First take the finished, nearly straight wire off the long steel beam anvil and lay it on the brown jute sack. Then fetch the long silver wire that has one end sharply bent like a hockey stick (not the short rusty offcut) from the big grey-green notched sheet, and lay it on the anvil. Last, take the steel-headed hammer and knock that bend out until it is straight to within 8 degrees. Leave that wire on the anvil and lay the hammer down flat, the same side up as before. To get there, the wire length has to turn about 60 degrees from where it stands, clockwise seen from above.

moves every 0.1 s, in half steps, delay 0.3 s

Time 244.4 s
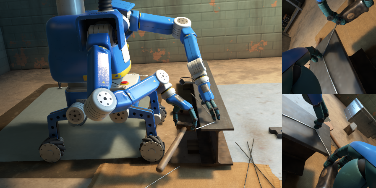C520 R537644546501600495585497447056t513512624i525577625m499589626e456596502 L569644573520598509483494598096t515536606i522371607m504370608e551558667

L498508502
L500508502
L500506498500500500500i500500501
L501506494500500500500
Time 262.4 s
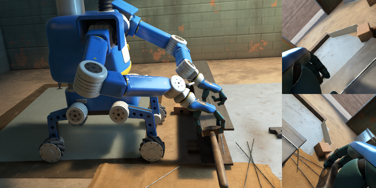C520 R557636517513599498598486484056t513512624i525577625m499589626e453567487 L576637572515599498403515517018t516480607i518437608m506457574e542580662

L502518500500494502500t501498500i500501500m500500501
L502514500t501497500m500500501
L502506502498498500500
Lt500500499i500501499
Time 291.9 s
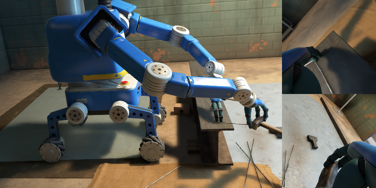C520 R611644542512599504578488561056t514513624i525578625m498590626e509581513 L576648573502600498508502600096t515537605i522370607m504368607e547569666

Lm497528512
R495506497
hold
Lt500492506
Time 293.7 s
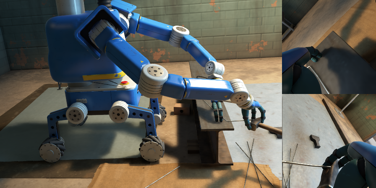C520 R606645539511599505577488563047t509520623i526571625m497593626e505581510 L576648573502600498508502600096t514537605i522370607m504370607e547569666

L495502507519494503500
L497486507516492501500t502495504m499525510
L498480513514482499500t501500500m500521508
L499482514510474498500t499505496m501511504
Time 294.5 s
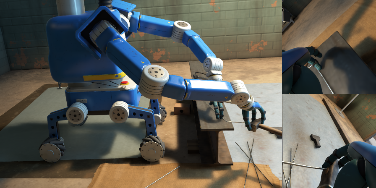C520 R607646539511599505577488563047t509520623i526571625m497593626e505581510 L576643574501600504497496600096t517532609i522370607m502394618e550561667

L494490520495462497500m501489493
L494490522495460497500
L495490519495460495500m500498499e498532531
L498490521495460495500e496534531
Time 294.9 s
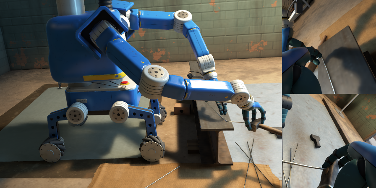C520 R607645539511599505577488563047t509520623i526571625m497593626e505581509 L576641578504600503472498596096t515536607i521370607m504375611e552549669

L497490519495460493500e495534525
L498490521495460493500
L497490519495460493500
L498490521495460495500
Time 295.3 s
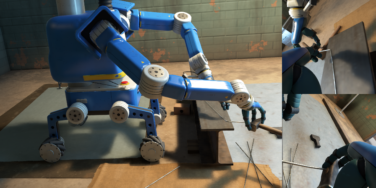C520 R607645539511599505577488563047t509520623i526571625m497593626e505581509 L575639581506600501448502586096t515536607i521370607m504370608e552553676

L497492519495462495500
L497492519495466495500
L498492513497474494500
L498496511499482496500e499506492
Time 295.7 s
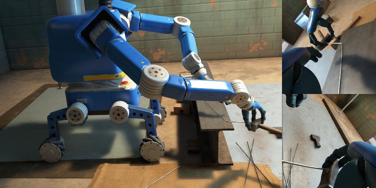C520 R607645539511599505577488563047t509520623i526571625m497593626e505581509 L575636585510599500427507568096t515536607i521370607m504370608e551559680

L497498505500490498500
hold
hold
L500500500
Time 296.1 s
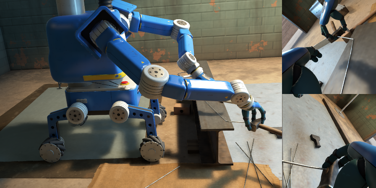C520 R607645539511599505577488563047t509520623i526571625m497593626e505581509 L575635588513599500416511553096t515536607i521370607m504370608e550562681

hold
Li500501501m500501501
Lt500496505i498506507m500515506
Lt503489510i496515512m500558501
Lt499480514i496517513m501578478
Lt501481512i496519511m502564462
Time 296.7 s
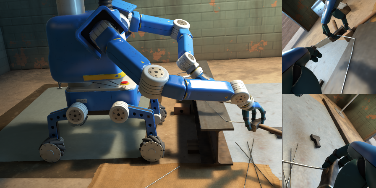C520 R607646539511599505577488563047t509520623i526571625m497593626e505581510 L575635588513599500415511552096t515536607i521370607m504370608e550562681

Lt502487507i498512506m502530468
Lt500494503m501508485
Lm501502494
hold
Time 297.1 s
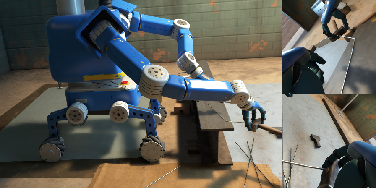C520 R607646539511599505577488563047t509520623i526571625m497593626e505581510 L575635588513599500415511552086t515518620i516387621m505448592e550562681

L498500500500496500500t500489502i500512502
L500500500498490500500t500484500
L500500500498482498500t500485499i500513501m500500499
L502500500496472499500t500490494i500511492
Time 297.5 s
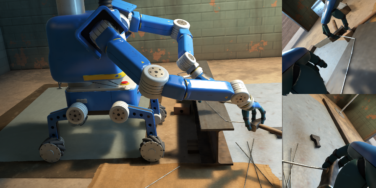C520 R607646539511599505577488563047t509520623i526571625m497593626e505581510 L575635588513599500415511552072t515512623i515394624m506456575e550562681

L502500500496466499500t500490488i500511488
L502500500493460497500t500490485i500511483
L502498498495460497500t501489488i501510489e493522465
L502498498495458497500t501488493i501510494
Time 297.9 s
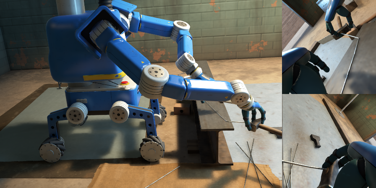C520 R607646539511599505577488563047t509520623i526571625m497593626e505581510 L575635588513599500410512542046t516495622i515412624m506456574e549564679

L502500500496460499500t501490497i501509498
L502502500496462499500t501489499i501512500
L502504500496468499500t501493500i501505500e491516465
L502510498498476498500i501505500
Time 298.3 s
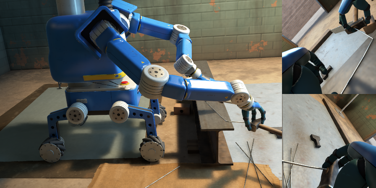C520 R607646539511599505577488563047t509520623i526571625m497593626e505581510 L576635587515599500402514516025t516481607i516426608m506456574e548568673

L502514500498484498500t500499500i500501500
L502516500500490500500t499505499i500504499m500500499
L502516500500492500500t500501500i500502500m499500500
L502518500500494502500
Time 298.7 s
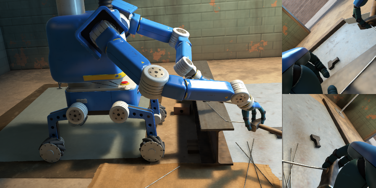C520 R607646539511599505577488563047t509520623i526571625m497593626e505581509 L576636587515599501401515494010t518470607i518435608m506456574e546572667

L502518500500494500500t500496499i500502499m500500499
L502516502500492500500t500499500i500501500m500500501
L500512502498494500500t500498499i500503499m501500500
Lt500498501i500499501m500500501
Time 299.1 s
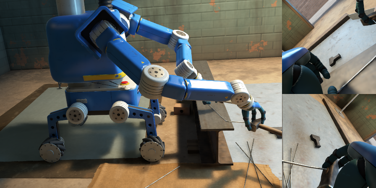C520 R607646539511599505577488563047t509520623i526571625m497593626e505581509 L577639587514599502402514488010t517472607i518438608m506456574e545574665

L500502500t500498500i500501500
L500500500500500500500i500499500
Li500499500
L498500500
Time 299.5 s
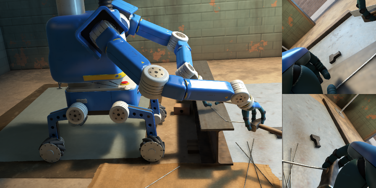C520 R607646539511599505577488563047t509520623i526571625m497593626e505581509 L577642587514599502402514484006t517469606i518439607m506457574e544576664

L496508499500502500500
L496518499500504500500
L493524497500506500500
L495522497500506498500
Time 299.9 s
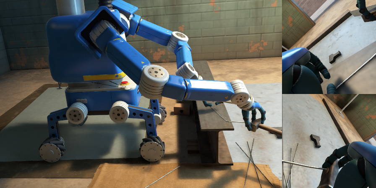C520 R607646539511599505577488563047t509520623i526571625m497593626e505581509 L577642587513599502402514484005t517468606i518438608m506456574e544576664

L496514499
hold
hold
hold
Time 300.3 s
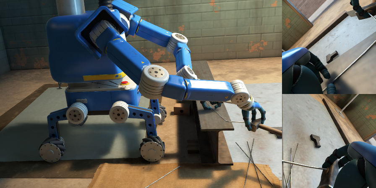C520 R607646539511599505577488563047t509520623i526571625m497593626e505581509 L577646586514599502402514487006t517468606i518438608m506456574e543578663

L500500502
L500502502
L500506502
L500508500
L500508500
Lt501501501
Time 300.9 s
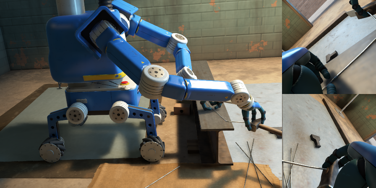C520 R607646539511599505577488563047t509520623i526571625m497593626e505581509 L577647586514599502402514488006t517468606i518438608m506456574e543578663

L500508502
hold
Lt502502502
Lt502502503
hold
L500508502500500500500t502503503
Lt501497502i500504500
Lt501496501i500505500
L498506502
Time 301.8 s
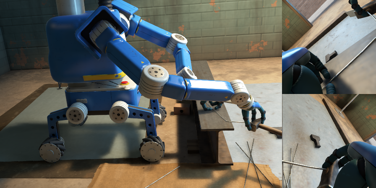C520 R607645539511599505577488563047t509520623i526571625m497593626e505581510 L577647586514599501402514488005t517467605i518438608m506456574e543579663

Li501505500
Li500505500
Lt500499501i501505500
Lt500503501i500501500
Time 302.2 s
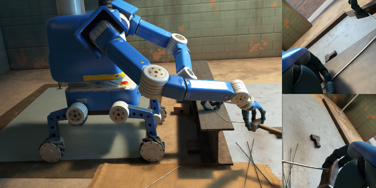C520 R607646539511599505577488563047t509520623i526571625m497593626e505581510 L576647586513599501402513488000t517463605i518442608m506456574e543579663

L500506502t501500500i500502499m500500499
Lt501498499i501504498m500500497
Lt501496498i501505497
L500506502t500496499m500500497
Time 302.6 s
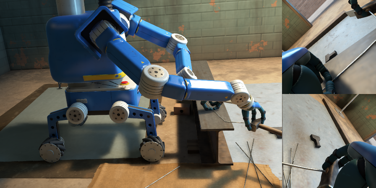C520 R607645539511599505577488563047t509520623i526571625m497593626e505581510 L577647586514599501402514488000t518463605i519447608m506457574e543579663

Lm500500497
Lm500500497
Lm500500497
L500508502m500500497
hold
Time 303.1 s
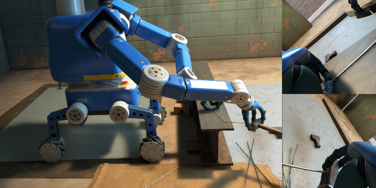C520 R607645539511599505577488563047t509520623i526571625m497593626e505581510 L577647586514599501402514488000t518462605i519447607m506456569e543579663

Lt501496499m500500497
L499508504
hold
Lm500499498
L499504504
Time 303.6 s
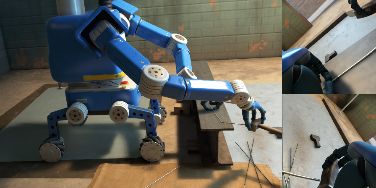C520 R607645539511599505577488563047t509520623i526571625m497593626e505581510 L577647586514599501402514488000t517462605i519447607m506456565e543579663

L499496504
L497486505
L498478509
L497472515500502498500
L497472525502502498500
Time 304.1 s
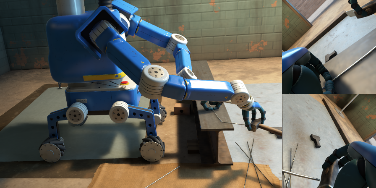C520 R607646539511599505577488563047t509520623i526571625m497593626e505581510 L577647586513599501402514488000t518461605i519447607m506455563e543579663

L498470533502504498500
L499472537502504498500
L500472545500506498500e513476546
L503470557500510498500
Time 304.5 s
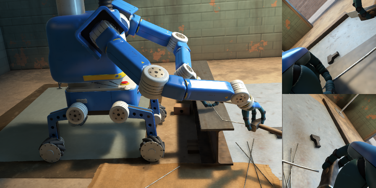C520 R607646539511599505577488563047t509520623i526571625m497593626e505581509 L576643589514599502402514489000t518461605i519448607m506455563e544577667

L506468566500512498500
L506470572500512500500
L506470574500512500500
L508470576500512500500e497460582
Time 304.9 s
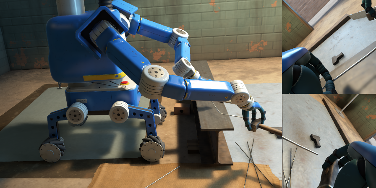C520 R607646539511599505577488563047t509520623i526571625m497593626e505581509 L576637597516599501402516493000t518461605i519448607m506455563e547573677

L508470576500514498500
L508468574500514498500
L505472568500512500500
L506476556500510500500
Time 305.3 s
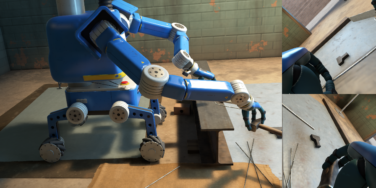C520 R607646539511599505577488563047t509520623i526571625m497593626e505581509 L578631611516599500401516501000t518461605i519448607m506455563e546567694

L504484542
L502492522500504500500
hold
hold
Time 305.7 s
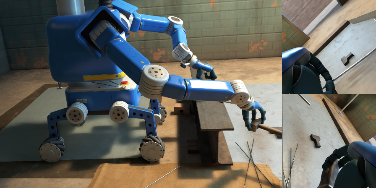C520 R607646539511599505577488563047t509520623i526571625m497593626e505581510 L579625624517599498402517510000t518461605i519448607m506455563e543559709

L498500502500506500500
L499500504500512500500e498486511
L500500508500524500500
L500500510500532500500
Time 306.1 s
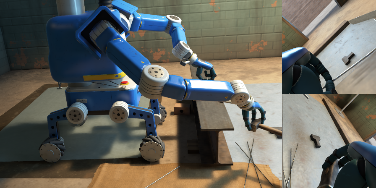C520 R607646539511599505577488563047t509520623i526571625m497593626e505581510 L579624627517599498402517511000t518461605i519448607m506455563e542558712

L502500512500538500500
L502498512500540500500
L502498512500542500500
L500500512500542500500e486468525
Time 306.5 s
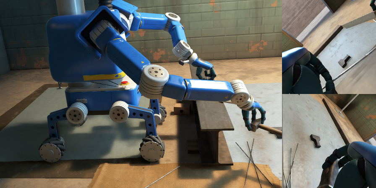C520 R607646539511599505577488563047t509520623i526571625m497593626e505581510 L579625628516599496405516525000t518461605i519448607m506455563e540555716

L500500512498542500500e489464518
L500500512498542502500
L502498512500542502500
L502500512500542502500
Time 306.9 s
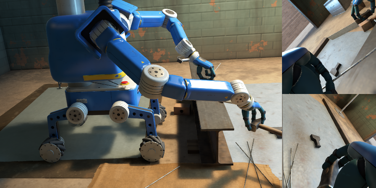C520 R607646539511599505577488563047t509520623i526571625m497593626e505581510 L580624630514599493415516550000t518461605i519448607m506455563e536549723

L500500510500542500500
L500500510500542500500
L500500508500542500500
L501500508500540502500
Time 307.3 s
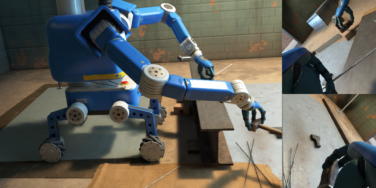C520 R607646539511599505577488563047t509520623i526571625m497593626e505581510 L580625632511599489433515572000t518461605i519448607m506455563e535541725

L500500510500540502500
L502498510500540500500
L500498510500542500500
L500498510502542502500e520468433
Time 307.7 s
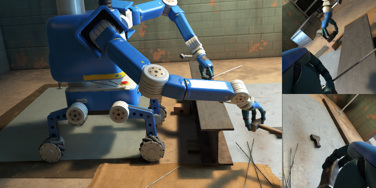C520 R607646539511599505577488563047t509520623i526571625m497593626e505581510 L580625633507599487455515588000t518461605i519448607m506455563e538529719

L498500511502542502500e515490452
L498502511502542502500e514508469
L498502509500542500500e514518479
L499502506500542500500e513526485
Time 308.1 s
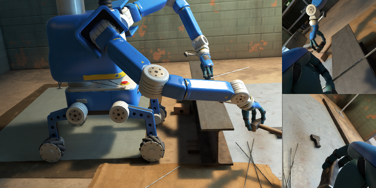C520 R607646539511599505577488563047t509520623i526571625m497593626e505581510 L580624635503599486481514597000t518461605i519448607m506455563e543517705

L497504507500542500500e513534492
L497506507500542502500e513538492
L499506506500540500500e513542493
L499506506500540500500e513544492
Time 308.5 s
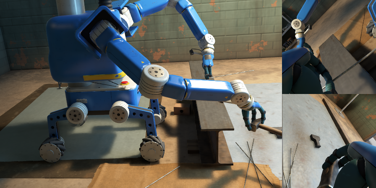C520 R607645539511599505577488563047t509520623i526571625m497593626e505581510 L580624637499599486509514599000t518461605i519448607m506455563e545519701

L497508507500540500500e514546487
L497508507500542500500
L499506506500542500500
L499506506500542500500
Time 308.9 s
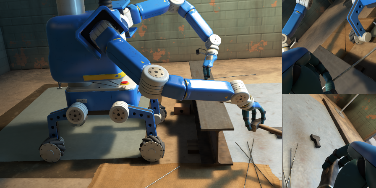C520 R607646539511599505577488563047t509520623i526571625m497593626e505581510 L580626638495599487536513592000t518461605i519448607m506455563e547526701

L497508507500542500500t500496498i501505498
L497508505500542500500
L497508505500540500500
L497512505500542500500
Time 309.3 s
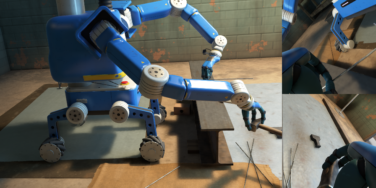C520 R607646539511599505577488563047t509520623i526571625m497593626e505581509 L580627639491599490561514578000t518461605i519448607m506455563e549531696

L495518505500542500500
L494518503500542500500
L494518501500540500500
L494520501500542500500
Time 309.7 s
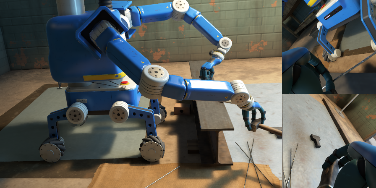C520 R607646539511599505577488563047t509520623i526571625m497593626e505581509 L579629640488599492580514559000t518461605i519448608m506455563e551536689

L494520503500542500500
L494520503500540500500
L494518503500538500500
L494520501500534500500
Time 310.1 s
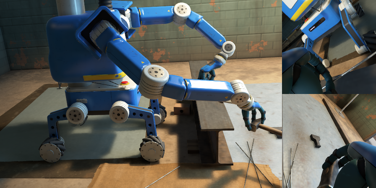C520 R607646539511599505577488563047t509520623i526571625m497593626e505581509 L578633641486599496593514534000t518461605i519448608m506455563e552541681

L496526501500524498500
L496534501500514498500
L498536502
L498534502
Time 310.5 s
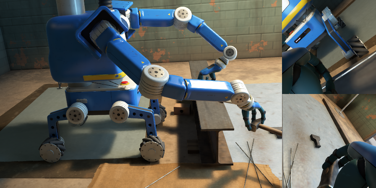C520 R607646539511599505577488563047t509520623i526571625m497593626e505581509 L577636641485599499599515509000t518461605i519448608m506455563e552546674

L498522500
hold
hold
hold
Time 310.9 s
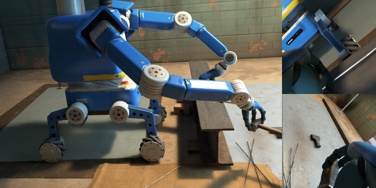C520 R607646539511599505577488563047t509520623i526571625m497593626e505581509 L577643641486599500599514503000t518461605i519448608m506455563e552552671

R494478503
R489458504e492480481
R477444508497506496500e479468465
R465444519498514498500 L498500502
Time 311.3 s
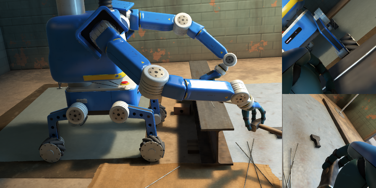C520 R607645539511599505577488563047t509520623i526571625m497593626e505581509 L577644641486599500599514503000t518461605i519448608m506455563e552553670

R449462532498526498500
R439480544498534500500
R430494552498540500500
R433494553498542500500
